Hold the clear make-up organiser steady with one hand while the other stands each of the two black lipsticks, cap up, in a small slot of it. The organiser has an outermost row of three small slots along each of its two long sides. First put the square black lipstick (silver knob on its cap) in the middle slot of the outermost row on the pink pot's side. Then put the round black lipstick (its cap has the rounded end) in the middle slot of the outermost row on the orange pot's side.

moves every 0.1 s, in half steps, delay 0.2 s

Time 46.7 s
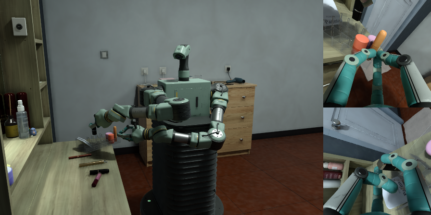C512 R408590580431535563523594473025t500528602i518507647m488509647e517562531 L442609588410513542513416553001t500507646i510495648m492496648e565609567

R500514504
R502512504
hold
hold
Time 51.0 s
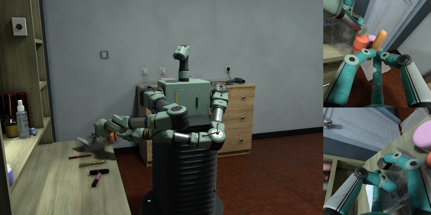C512 R408602580433536565522593472036t500528602i522512647m479513647e516571530 L442609588410513542513416553001t500507646i510495648m492496648e565609566

R510462495
R517438488498500496500
R522428480495498490500
R526428463490494483500
R530438444489488477500e526388521
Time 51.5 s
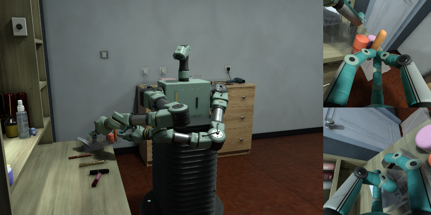C512 R409596579433537564524593471036t500528602i522512647m479513647e518564531 L442609588410513542513416553001t500507646i510495648m492496648e565609566

R536458420489480469500
R540476401492472465500
R542494385492464461500
R541504379494460460500
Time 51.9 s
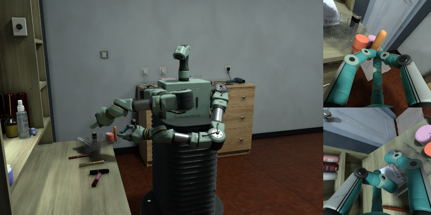C512 R414587568434550556539586468036t500528602i522512647m478512647e523544535 L442609588410513542513416553001t500507646i510495648m492496648e565609567

R541510377492458461500e497420526
R541514377492458463500e490426523
R541518377490456465500e482432518
R541524377491454469500e475442513
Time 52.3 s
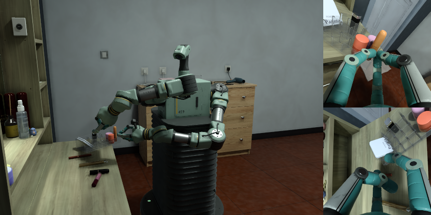C512 R421589546437567539564573477036t500528602i522512647m478512647e524531540 L442609588410513542513416553001t500507646i510495648m492496648e565609567

R541528379489454471500e471452507
R542532381489452471500
R540536383487452473500
R538540383487452475500
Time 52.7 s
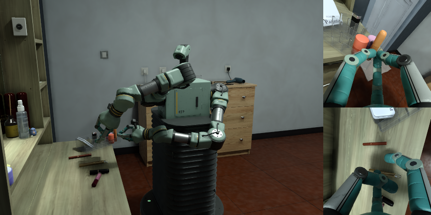C512 R427594524443580519580559493036t500528602i522512647m478512647e520522542 L442609588410513542513416553001t500507646i510495648m492496648e565609567

R538544383486452477500
R536542389486454479500
R526528423491468487500
R514512460493482493500
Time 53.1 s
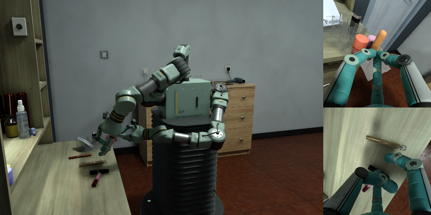C512 R434601503453588498587547513036t500528602i522512647m478512647e512518541 L442609588410513542513416553001t500507646i510495648m492496648e565609567

hold
R502496502
hold
hold
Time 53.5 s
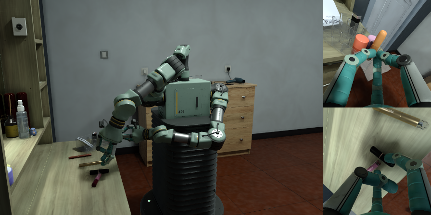C512 R436604495457590490587544521036t500528602i522512647m478512647e509516540 L442609588410513542513416553001t500507646i510495648m492496648e565609567

hold
R502514502e495510490
R504532502e494520485
R504544504500502500500e494528481
R502542504e496528482
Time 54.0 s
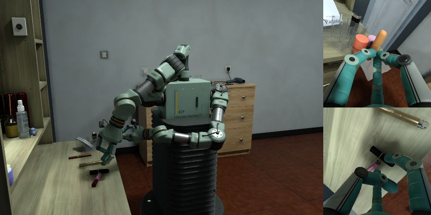C512 R436605495458590490588544521036t500528602i522512647m478512647e509517540 L442609588410513542513416553001t500507646i510495648m492496648e565608567

R502534504e496526484
R500528504e495522487
R500518502e497516490
Re497510494
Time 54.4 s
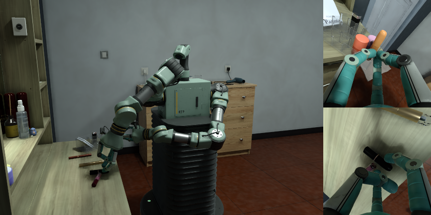C512 R437613495457590490588544520036t500528602i522512647m478512647e508521537 L442609588410513542513416553001t500507646i510495648m492496648e565608567

hold
hold
hold
Ri492496500m507496500
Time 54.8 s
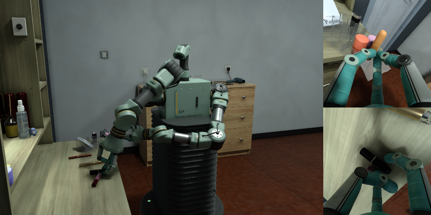C512 R437615495457590490588544520036t500528602i522512647m478512647e508521537 L442609588410513542513416553001t500507646i510495648m492496648e565609567

hold
Ri493497500m507496500
hold
Ri496498499m505497499
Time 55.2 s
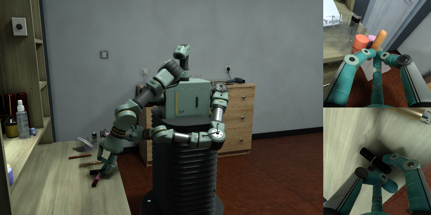C512 R437615495457590490588544520028t500528602i516509647m484509647e508521537 L442609588410513542513416553001t500507646i510495648m492496648e565609567

Ri494498498m507497498
Ri492497498m509497498
Ri490498497m510497497
Ri488498496m510498496
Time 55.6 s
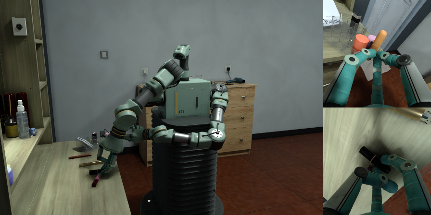C512 R437615495457590490588544520025t500528602i515508647m485507647e508521537 L442609588410513542513416553001t500507646i510495648m492496648e565609567

Ri487500494m511499495
hold
hold
hold
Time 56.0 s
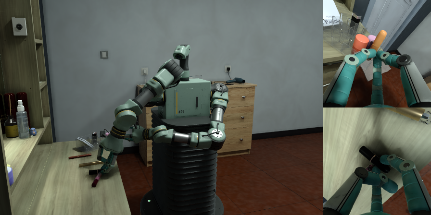C512 R437615495457590490588544520024t500528602i514507647m486507648e508521537 L442609588410513542513416553001t500507646i510495648m492496648e565609567

R501474506502498502500
R499452512508494501500
R497432526520486502500
R493430543532478503500
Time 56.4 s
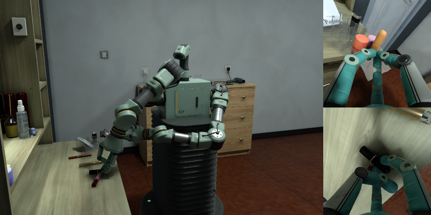C512 R436613495457590490587544521024t500528602i514508647m485507648e508520538 L442609588410513542513416553001t500507646i510495648m492496648e565609567

R488434562549466503500
R486440576561458504500
R483450586568452499500
R483458588572452496500
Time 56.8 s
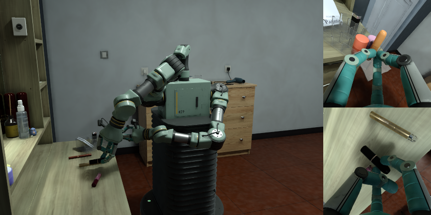C512 R435602503457590503582538542024t500528602i514508647m485507648e509514541 L442609588410513542513416553001t500507646i510495648m492496648e565609567

R482468590571452490500e470480501
R484476590571454486500e468486497
R482486590573456482500e463490494
R483494588572456478500
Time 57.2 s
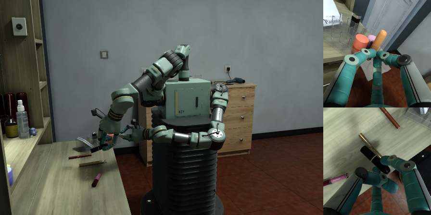C512 R433596518456586527566511574024t500528602i514508647m485507648e505510543 L442609588410513542513416553001t500507646i510495648m492496648e565608567

R483498588571458472500
R483500588571460468500e468514479
R482500590569464464500e471522475
R482500590568466463500e481534472
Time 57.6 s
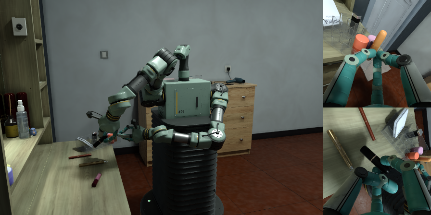C512 R430595534458576550543469584024t500528602i514508647m485507648e499509542 L442609588410513542513416553001t500507646i510495648m492496648e565609567

R482498590568470459500e475536471
R484500590568472455500
R483504586563476453500e465536472
R482510580556480456500e471542469
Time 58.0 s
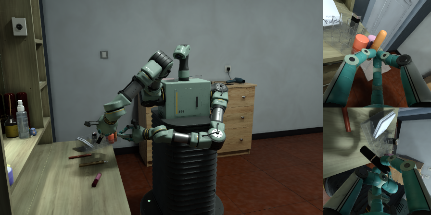C512 R427595550462561570515430570024t500528602i514508647m485507648e495514537 L442609588410513542513416553001t500507646i510495648m492496648e565609567

R481520568543486465500
R481528552530490477500
R487524534
R494512517508498495500
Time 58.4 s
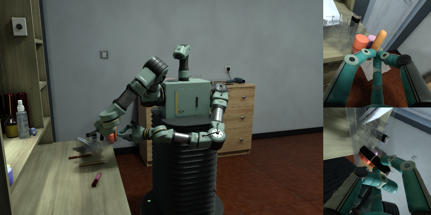C512 R424597563468547582488412545024t500528602i514508647m485507648e489520533 L442609588410513542513416553001t500507646i510495648m492496648e565608567

hold
hold
hold
R500502502500500496500
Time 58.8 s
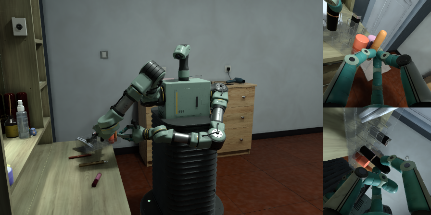C512 R423599566468543584484410540024t500528602i514508647m485507648e488522532 L442609588410513542513416553001t500507646i510495648m492496648e565608567

R498506502499500492500
R498510502501500492500
R498512502501500494500
R500514504
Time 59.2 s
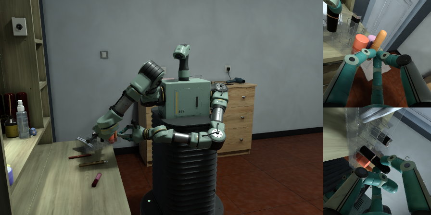C512 R423601566470544584481411541024t500528602i514508647m485507648e486522532 L442609588410513542513416553001t500507646i510495648m492496648e565608567

R500514504500500498500e503520492
R500510502
hold
hold
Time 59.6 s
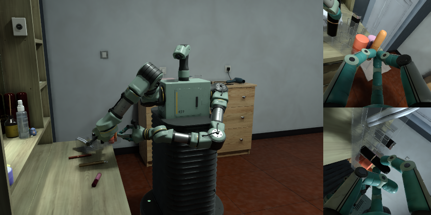C512 R422603566470544585480411540024t500528602i514508647m485507648e486525530 L442609588410513542513416553001t500507646i510495648m492496648e565609567

hold
R502496504
R502498504
R502504504
R502512504
R500518504
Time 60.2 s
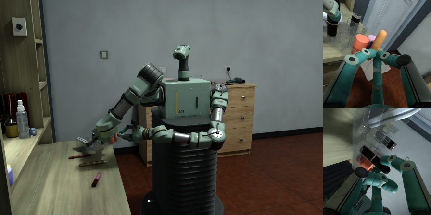C512 R422604566470545584480411540024t500528602i514508647m485507648e486525530 L442609588410513542513416553001t500507646i510495648m492496648e565609567

R500516504
R500510502
hold
hold
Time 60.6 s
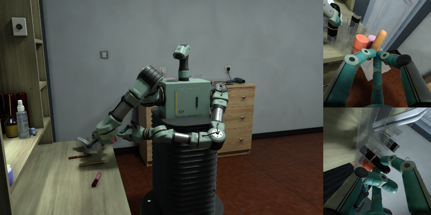C512 R422607566470544585480411540024t500528602i514508647m485507648e485528529 L442609588410513542513416553001t500507646i510495648m492496648e565609567

hold
hold
Ri508504500m492504500
Ri506504499m494504499
Ri506504499m494504499
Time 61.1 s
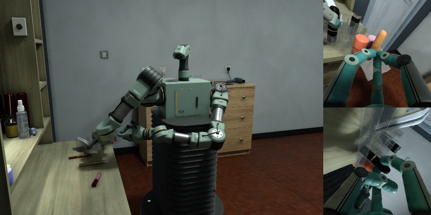C512 R422607566470545585480411540024t500528602i514508647m485507648e485528529 L442609588410513542513416553001t500507646i510495648m492496648e565609567

Ri506503500m495504500
Ri503501500m498502500
Ri501500501m500501500
hold
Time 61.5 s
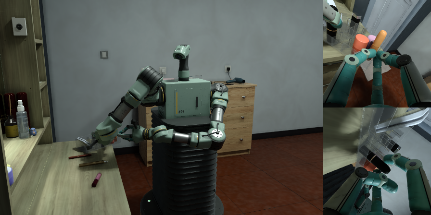C512 R422607566470545584480411540036t500528602i521512646m478512647e485528529 L442609588410513542513416553001t500507646i510495648m492496648e565609567

hold
hold
Lt500508499i506496500m494496500
hold
Lt500508499i506496500m494496500
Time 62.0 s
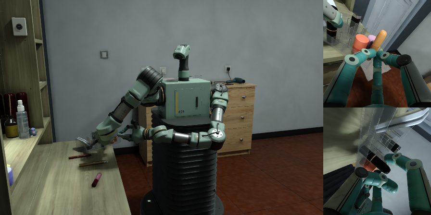C512 R422607566470545584480411540036t500528602i522512647m478512647e485528529 L442609588410513542513416553003t500508645i510495648m492496647e565609567

Lt500511500i507496500m493496500
Lt500507501i504498499
Lt500504502i502499499
hold
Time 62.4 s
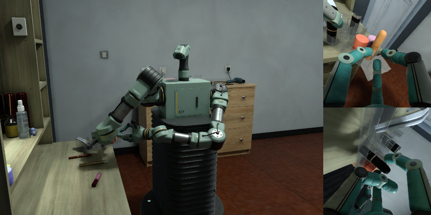C512 R422607566470545584480411540036t500528602i522512647m478512647e485528529 L442609588410513542513417554023t500521645i518490648m484491647e565609567

Lm499499499
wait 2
R502494504 L500494502
R502482502e500488498 L500482502e498486500
R500464502e500470498 L500464502e498468500
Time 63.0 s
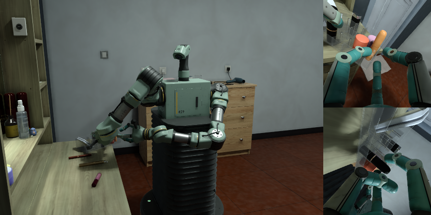C512 R422607566470545584480411540036t500528602i522512647m478512647e485528529 L442609588410513542513417554025t500521646i518490647m482489646e565609567

R500446502e500452500 L502444504e500450500
R500432504e500442502 L502432504e500440498
R502432504e500442502 L502432504e500440498
R502438502e500446500 L502440502e498444500
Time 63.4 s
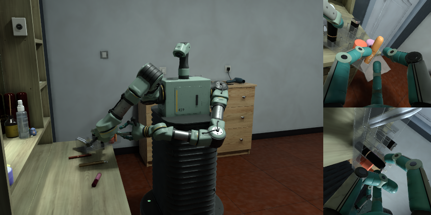C512 R422601566470545584480411540036t500528602i522512647m478512647e486521530 L442603588410513542513417554026t500521646i518490647m482489646e565601566

R500444502e498452498 L500446504e498448502
R500446502e498452498 L500446502e498450502
R500446502e498452498 L500446502e498450502
R502448502e498454498 L502446502e498452502
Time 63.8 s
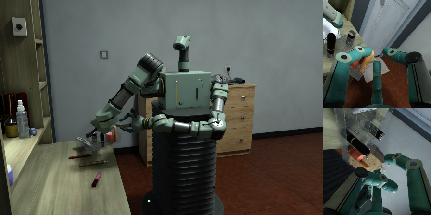C512 R422591566470545584480411540036t500528602i522512647m478512647e486511530 L442593588410513542513417554026t500521646i518490647m482489646e565591566

R502456502e497462494 L502456504e501458506
Re497476494 L502472504e499474508
R500488504 Le499488506
R500496504
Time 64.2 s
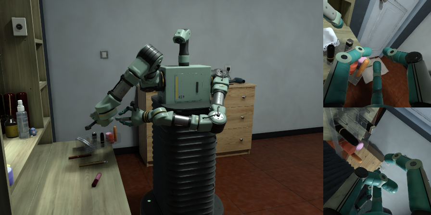C512 R422583566470545584480411540036t500528602i522512647m478512647e486503529 L442584588410513542513417554026t500521646i518490647m482489646e565584566

hold
hold
hold
Rt500494513i494497500m506497500 L546484483t500502500i502498499m498499500
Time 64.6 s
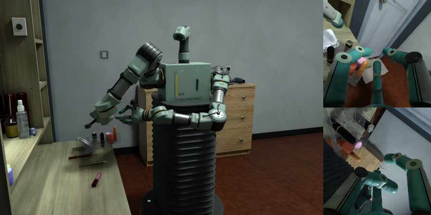C512 R422582566470545585480411540036t500528602i522512647m478512647e485503529 L442584588410513542513416553026t500521646i518490647m482489646e565584567

Rt500460541 L593472464t500511500i510494499m490495500
Rt500463538 L631464446500496498500t500519500i517490499m484491500
R506496503498500504500t500466526 L641464445499492494500t500524500i522488500m479488500
R515496510490504517500t500483509 L641468445499484490500t500521500i519489500m481489500
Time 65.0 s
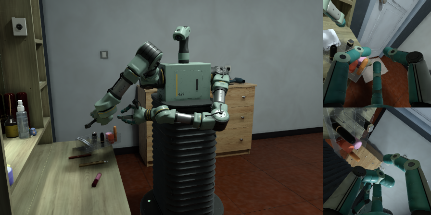C512 R422582566470545585480411540015t500507631i517510647m483510647e485503529 L451582584410513541512417554038t500528647i523487646m477487646e577582564

R526498517481508532500 L639472447499478488500
R535498522473512545500 L641474447499474486500
R539498524471514549500 L641474449498472484500m497498500
R541498524469516550500 L641474447498472484500
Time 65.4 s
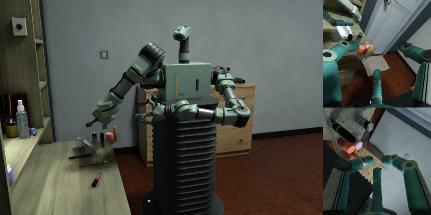C512 R425582567468546583491412546020t500482647i516509647m484509647e493503530 L475577573407518532502416555085t500552647i544475646m456475647e602573561

R541500524469516548500 L639476447498472484500
R539504524467516548500 L639476447499472486500
R539508526467516546500 L639476447499470486500
R539510526465516546500 L639476447499470486500
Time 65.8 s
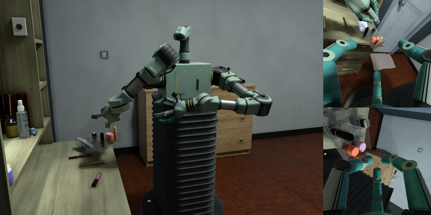C512 R432583571461549578521423560021t500482647i516509647m484509647e508506532 L498574562405527516485418555088t500552647i545474646m455474647e626560566

R539512526464516544500 L639476447499470486500e606448573
R539516524464518544500 L637476447499470486500e599450578
R539518524462518542500 L637476447499470486500
R539522524462518542500e570532537 L637478447499470488500
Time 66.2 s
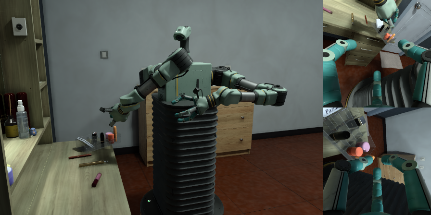C512 R438585574453552571545445570021t500482647i516509647m484509647e522511537 L522570552406535498469420551088t500552647i545474646m455474647e646551577

R539524524462518540500e554510534 L629478448499472488500
R535530522464518538500e529490523 L591484464499480492500
R532536521465516534500e512486515 L546490481
R524552516471514525500e508510503
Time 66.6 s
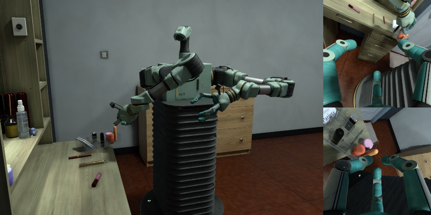C512 R445589578447554565564475573021t500482647i516509647m484509647e532514543 L546567542411541482455423546088t500552647i545474646m455474647e658545590

R515562512478510518500e508534495
R507550507e503538492
R503528506494502505500e499522494
R500506502e498506498
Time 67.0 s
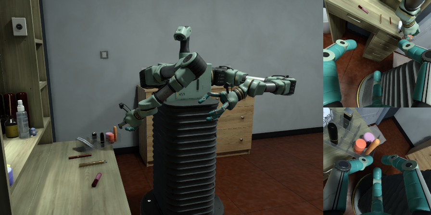C512 R449598580443556561571497570021t500482647i516509647m484509647e533518542 L549567540412542480453424544088t500552647i545474646m455474647e659545591

hold
R498498502
hold
hold
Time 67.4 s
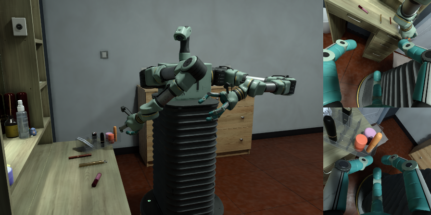C512 R449600581443556560572499570021t500482647i516509647m484509647e533518542 L549567540412542480453424544088t500552647i545474646m455474647e659545591

R496500500 L496498500
L494498501
R496500500
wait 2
R489510511
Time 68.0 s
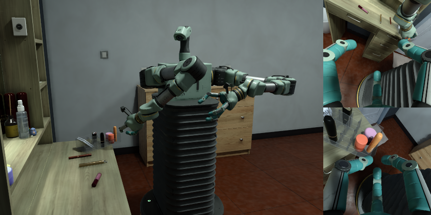C512 R449600580443556560572498570021t500482647i516509647m484509647e533518542 L549567540412542480453424544088t500552647i545474646m455474647e658545591

R480524520
R473532527
R473530525
R474524523
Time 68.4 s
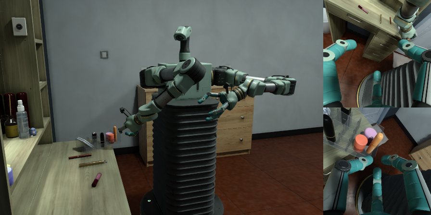C512 R447604583443556560572498570021t500482647i516509647m484509647e530522539 L549567540412542480453424544088t500552647i545474646m455474647e658545591

R478518520
R480516520
R482514518
R487510513
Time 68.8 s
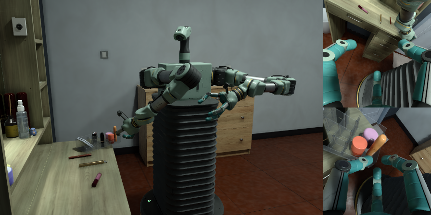C512 R443607586443556560572498570021t500482647i516509647m484509647e525526535 L549567540412542480453424544088t500552647i545474646m455474647e658545591

R493504507
hold
hold
Rt500504500i496498500m504498500
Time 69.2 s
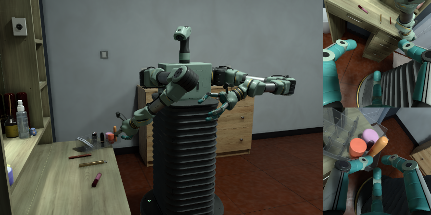C512 R442609588443556560572498570021t500482647i516509647m484509647e523528534 L549567540412542480453424544088t500552647i545474646m455474647e658545591

Rt500505500i496497500m504497500
Rt500505500i495497500m505497500
Rt500505500i495497500m505497500
Rt500505500i495497500m505497500
Rt500505500i495497500m505497500
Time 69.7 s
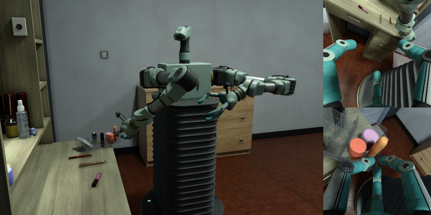C512 R442609588443556560572498570009t500488647i511506647m489506647e523528534 L549567540412542480453424544088t500552647i545474646m455474647e658545591

Rt500500499i499499499m505497499
Rt500505498i494496497m506496497
Rt500514493i484490489m515490489
Rt500522487i475485480m523485480
Rt500524484i474484477m526484477
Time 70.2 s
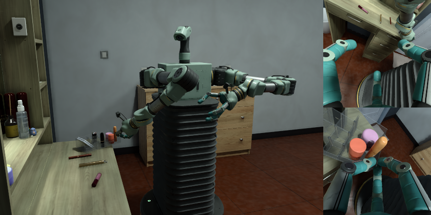C512 R442609588443556560572498570000t500491647i506504646m494504646e523528534 L549567540412542480453424544088t500552647i545474646m455474647e658545591

Ri475484478m525484478
Ri474484478m526484478
Rt500522486
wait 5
R500498504
hold
hold
hold
R484496498500498500500
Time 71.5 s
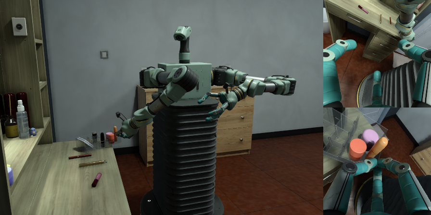C512 R442609588443556560572498570000t500492646i505504645m495504646e523528534 L549567540412542480453424544088t500552647i545474646m455474647e658545591

R465496494500496500500
R447498490500494500500
R436498487500494500500
R430498485500492500500
R426498486500492500500
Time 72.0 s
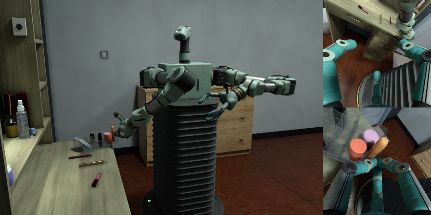C512 R436609587441556559570498571000t500492646i505504645m495504646e517530531 L549567540412542480453424544088t500552647i545474646m455474647e658545591

R426498486500488500500
R426498486500486500500
R426496486500484500500
R426496486498482500500
